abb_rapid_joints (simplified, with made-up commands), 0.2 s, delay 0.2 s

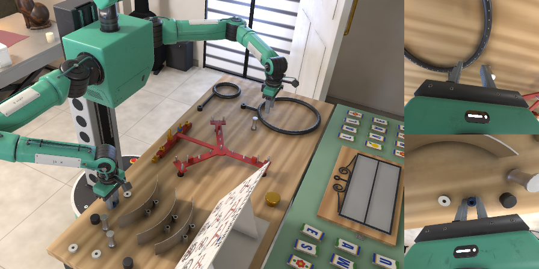R joints 66 92 -83 127 80 -76 36, 379 -456 14, -1 0 -100, 1 -100 0, 21. L joints 89 43 -91 84 -91 88 -138, 672 276 91, 0 0 -100, 0 -100 0, 44. Torso joints 556. Base. Camera 1037 -1076 1006, -36 70 -62, 88 48 3
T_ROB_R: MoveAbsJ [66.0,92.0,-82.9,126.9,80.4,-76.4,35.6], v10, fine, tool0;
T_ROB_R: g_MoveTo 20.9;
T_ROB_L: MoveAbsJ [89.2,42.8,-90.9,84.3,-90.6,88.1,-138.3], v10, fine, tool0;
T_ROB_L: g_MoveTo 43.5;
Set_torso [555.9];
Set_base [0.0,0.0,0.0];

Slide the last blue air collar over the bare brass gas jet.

T_ROB_R: MoveAbsJ [66.8,92.6,-81.7,127.4,81.7,-77.9,35.4], v30, fine, tool0;
T_ROB_R: g_MoveTo 0.0;
T_ROB_L: MoveAbsJ [89.2,42.9,-90.9,84.4,-90.6,88.0,-138.3], v10, fine, tool0;
